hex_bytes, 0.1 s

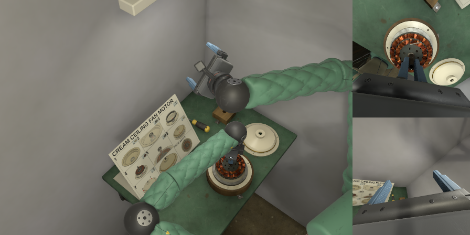R 38 775 782, -36 31 88, 52 -72 46, 110. L 180 1383 803, 0 100 0, 28 0 96, 14. Camera 2392, -4 80 60, 100 4 0

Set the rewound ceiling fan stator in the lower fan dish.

7FF8018018008008000007F67FA845800800801F13
